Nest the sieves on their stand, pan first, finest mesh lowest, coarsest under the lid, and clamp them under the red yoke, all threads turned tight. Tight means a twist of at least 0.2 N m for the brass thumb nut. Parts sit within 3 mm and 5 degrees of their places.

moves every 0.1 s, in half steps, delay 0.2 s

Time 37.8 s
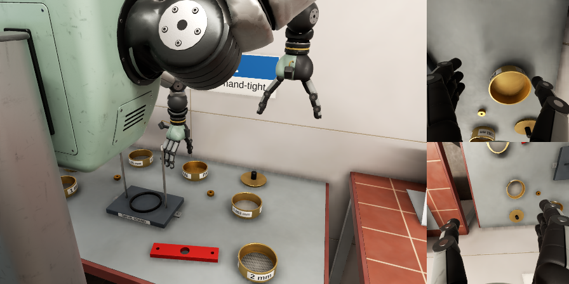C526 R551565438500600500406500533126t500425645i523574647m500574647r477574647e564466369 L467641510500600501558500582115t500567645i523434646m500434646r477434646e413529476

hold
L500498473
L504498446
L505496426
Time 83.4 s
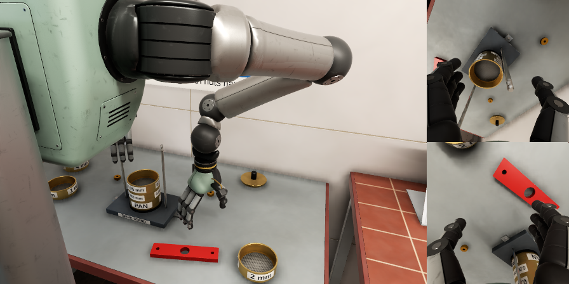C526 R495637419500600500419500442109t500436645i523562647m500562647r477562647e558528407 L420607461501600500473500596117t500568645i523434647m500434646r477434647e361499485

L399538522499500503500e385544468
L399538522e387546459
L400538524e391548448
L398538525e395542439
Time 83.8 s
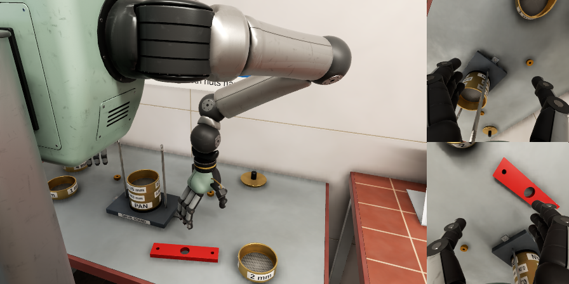C526 R495637419500600500419500442109t500436645i523562647m500562647r477562647e558528407 L401615466500600499473501596117t500568645i523434647m500434646r477434647e336508478

Re498502501 L399538522e402540431
L399538522e416530426
L403540520
L418552519
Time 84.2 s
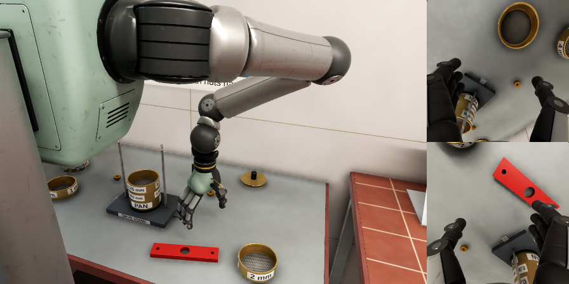C526 R495636419500600500419500442109t500436645i523562647m500562647r477562647e558528407 L379623472500600500473500596117t500568645i523434647m500434646r477434647e314516462

L434564516e477530467
L462560508
L485546501500502500500
L499524498
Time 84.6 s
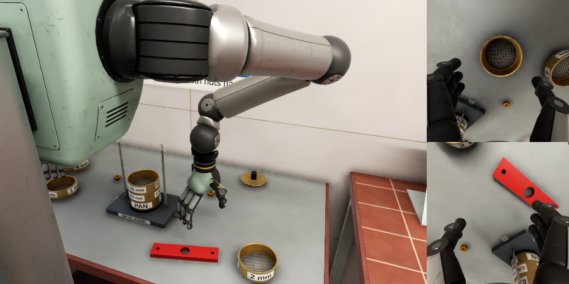C526 R495637419500600500419500442109t500436645i523562647m500562647r477562647e558528407 L362636476500600500473500596117t500568645i523434647m500434646r477434647e307521454

hold
hold
hold
hold
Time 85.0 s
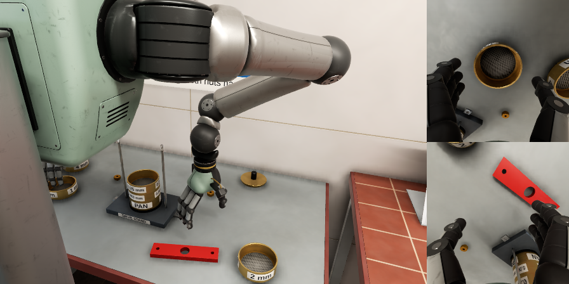C526 R495637419500600500419500442109t500436645i523562647m500562647r477562647e558528407 L361640476500600500474500597117t500568645i523434647m500434646r477434647e307522455

hold
L502498499
L504498498
hold
hold
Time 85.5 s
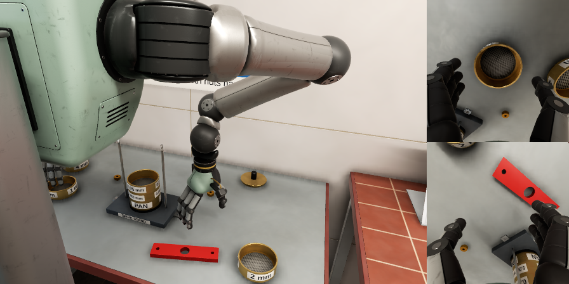C526 R495637419500600500419500442109t500436645i523562647m500562647r477562647e558528407 L362640476500600500474500597117t500568645i523434647m500434646r477434647e307522455

hold
L501518497500498500500
L504540498
L504548498
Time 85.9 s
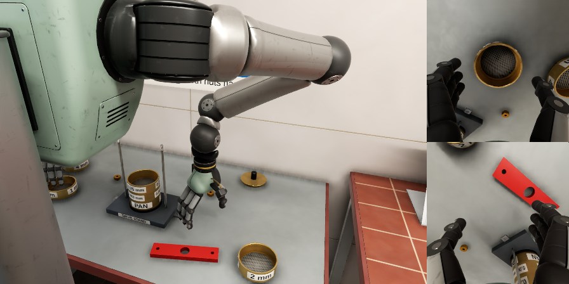C526 R495637419500600500419500442109t500436645i523562647m500562647r477562647e558528407 L362642476500600500473500596117t500568645i523434647m500434646r477434647e308523456

L504546498t500496500i500502500m500503500r500502500
L501536497t500493500i500505500m500506500r500505500
L500524496t500490500i500509500m500509500r500508500
Lt500490500i500510500m500510500r500510500
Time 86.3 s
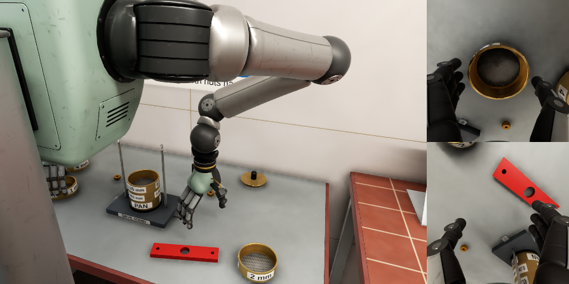C526 R495637419500600500419500442109t500436645i523562647m500562647r477562647e558528407 L362652476500600500473500596110t500564645i523436647m500437646r477436647e312527459

L501502497t500497500i500511500m500511500r500511500
Lt500506500i500511500m500501500r500511500
Lt500499501i500501500m500504501r500501500
Lt500484503i500502501m500507502r500501501
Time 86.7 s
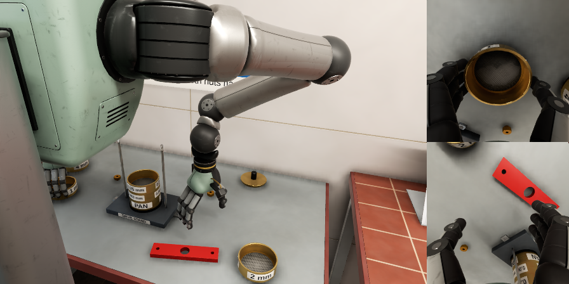C526 R495637419500600500419500442109t500436645i523562647m500562647r477562647e558528407 L362653476500600500473500596103t500564645i523449646m500443646r477449647e312528459

Lt500470501i500506501m500514501r500505501
Lt500471501i500509501m500515501r500511501
Lt500471499i500515500m500521500r500517500
Li500516500m500522500
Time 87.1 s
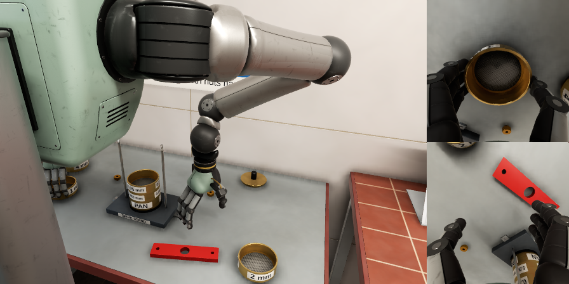C526 R495637419500600500419500442109t500436645i523562647m500562647r477562647e558528407 L362653476500600500473500596098t500558646i523447647m500443646r477448647e312528459

hold
L499494498
L500472500
L503446501
L503418501
L502398504
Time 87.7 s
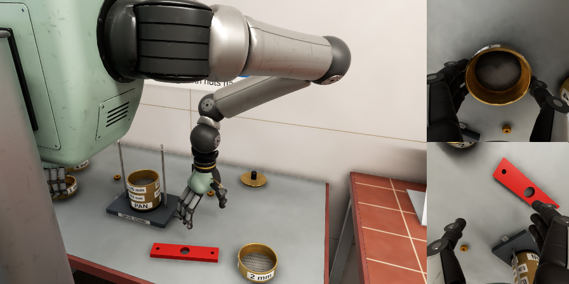C526 R495637419500600500419500442109t500436645i523562647m500562647r477562647e558528407 L362650477500600500473500596098t500559646i523447647m500444646r477449647e310526457

L504390507
L504390504
L505390506
L507392505
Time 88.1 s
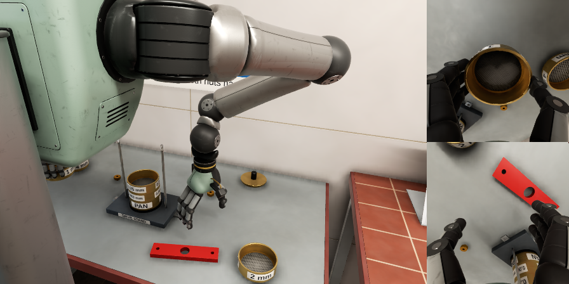C526 R495637419500600500419500442109t500436645i523562647m500562647r477562647e558528407 L363628478500600500473500596098t500559646i523447647m500444646r477449647e304519451

L519392502
L532396497501500502500e513470516
L552404492e530460537
L569416485e544442552
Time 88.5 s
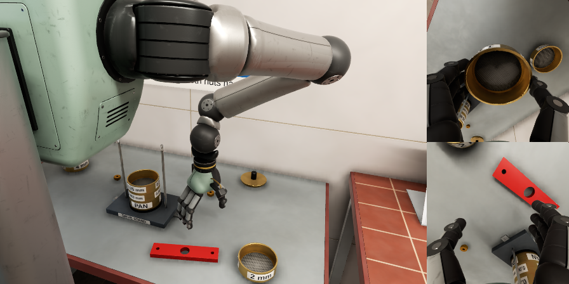C526 R495637419500600500419500442109t500436645i523562647m500562647r477562647e558528407 L365605478500600500473500596098t500559646i523447647m500444646r477449647e303513450

L580432477e557428559
L592444474e573416564
L596460469500498500500e590414562
L600470467e600426559
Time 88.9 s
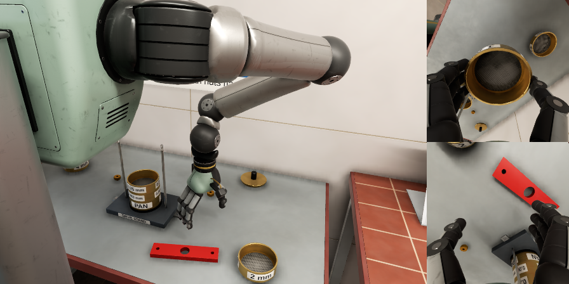C526 R495636419500600500419500442109t500436645i523562647m500562647r477562647e558528407 L380588475499600500473499596098t500559646i523447647m500444646r477449647e315498461

L604476466e604442555
L604476467e608460549
L604476467e610466541
L604476466e610468532
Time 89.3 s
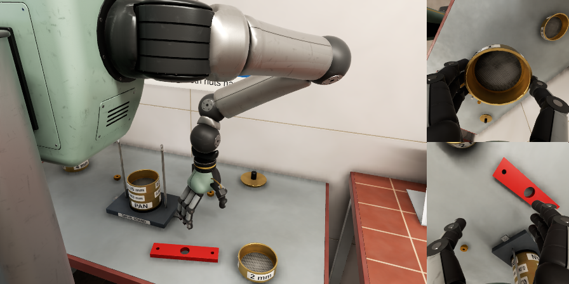C526 R495637419500600500419500442109t500436645i523562647m500562647r477562647e558528407 L404582467499600500473499596098t500559646i523448647m500444646r477449647e337485473

L601478465e608474524
L602478466e609480516
L604482466e608484510
L597494466501502497500e603490504
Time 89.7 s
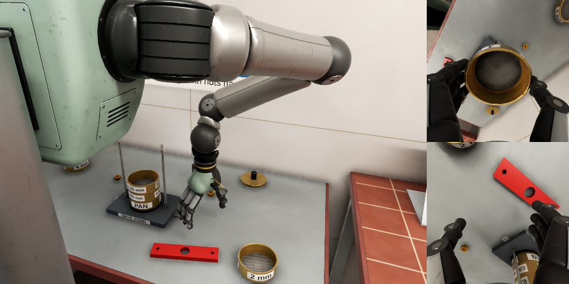C526 R495637419500600500419500442109t500436645i523562647m500562647r477562647e558528407 L424578461499600500473499596098t500559646i523448647m500444646r477449647e362479479

L571534476e585518509
L541574484e566546516
L514598493e545566522
L499606498e531576522
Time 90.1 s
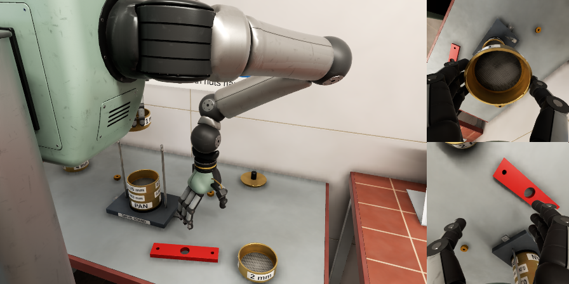C526 R495637419500600500419500442109t500436645i523562647m500562647r477562647e558528407 L443584455499600500473499596098t500559646i523448647m500444646r477449647e382482480

L493604499e520584521
L495598498e515584517
L496576497e509562509
L496552497
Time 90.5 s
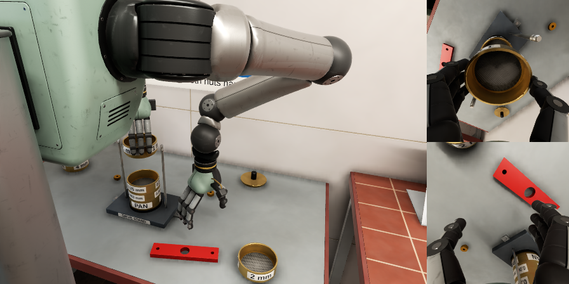C526 R495637419500600500419500442109t500436645i523562647m500562647r477562647e558528407 L444604455499600500473500596098t500559646i523448647m500444646r477449647e388499484

L496522497
hold
hold
L497498499
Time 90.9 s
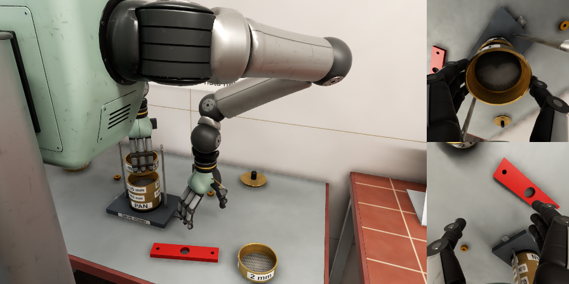C526 R495637419500600500419500442109t500436645i523562647m500562647r477562647e558528407 L444614455500600501473499596098t500559646i523448647m500444646r477449647e389504485

L497502499
L496518497497500504500
L496534496496500504500
L496538497497500504500
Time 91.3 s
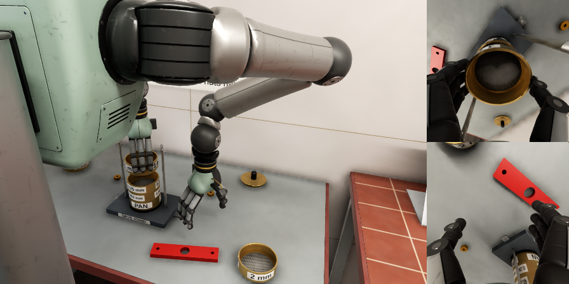C526 R495637419500600500419500442109t500436645i523562647m500562647r477562647e558528407 L443615455499600500473500596098t500559646i523448647m500444646r477449647e390506485

L496530497
L499520498500500500500
L499514498t500479500i500511500m500516501r500511500
L497508499t500493500i500504500m500505500r500504500
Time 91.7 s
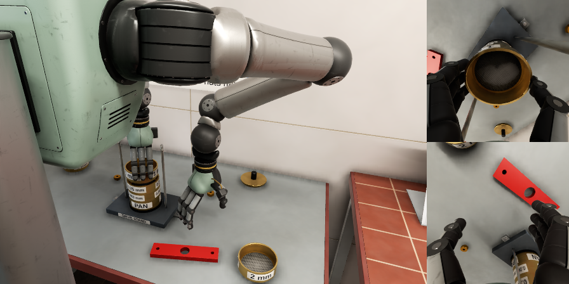C526 R495637419500600500419500442109t500436645i523562647m500562647r477562647e558528407 L443623455497600498473501596098t500559646i523448647m500444646r477449647e392511485

Lt500500501i500499500m500499500r500499500
Lt500500501
Lt500500501i500499500m500499500r500499500
Li500499500m500499500r500499500
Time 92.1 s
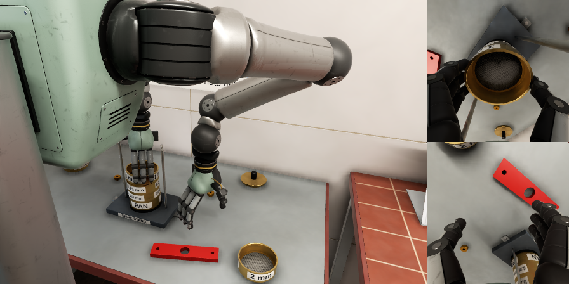C526 R495637419500600500419500442109t500436645i523562647m500562647r477562647e558528407 L443624455497600498473501596102t500561645i523446646m500442646r477447647e392512485

Lt500502500i500497500m500497500r500497500
Lt500505499i500492500m500493500r500491500
Lm500495500r500490499
Lt500502499m500498500r500494499
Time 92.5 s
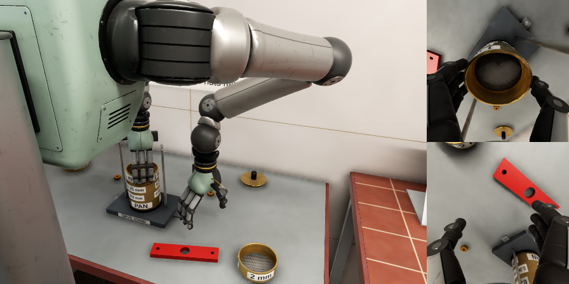C526 R495637419500600500419500442109t500436645i523562647m500562647r477562647e558528407 L443624455497600498473501596107t500563645i523443647m500438646r477443647e392512485

Lm500501500
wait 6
L495500498
hold
hold
